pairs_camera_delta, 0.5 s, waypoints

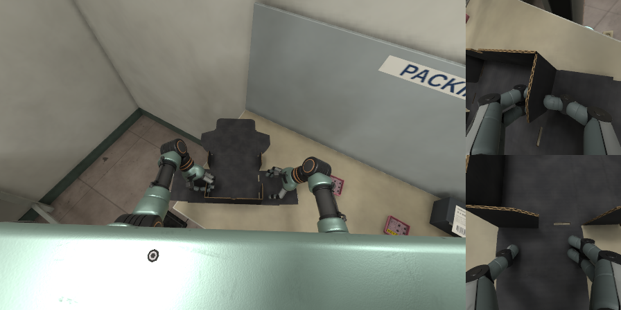R 163 130 845, -49 35 80, 3 -91 41, 78, tips 0 -49 146, 12 47 147, -12 46 147. L -105 149 832, 45 71 54, -89 34 30, 0, tips 0 9 125, 12 -9 130, -12 -8 131. Base. Head 2 62. Camera 1629, 0 -47 -88

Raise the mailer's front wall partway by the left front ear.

R: position x=+0 y=+7 z=+10 rotation rx=+0.2 ry=+0.2 rz=+0.0 grip=-3 thumb thumb_x=+0 thumb_y=+4 thumb_z=+0 index index_x=+0 index_y=-1 index_z=+0 middle middle_x=+0 middle_y=+2 middle_z=+1 | L: position x=+0 y=+3 z=-15 rotation rx=+4.9 ry=+0.1 rz=-0.8 grip=-1 thumb thumb_x=+0 thumb_y=-10 thumb_z=-4 index index_x=+0 index_y=+12 index_z=-6 middle middle_x=+0 middle_y=+11 middle_z=-8 | base forward=+0 left=+0 turn_left=+0.0
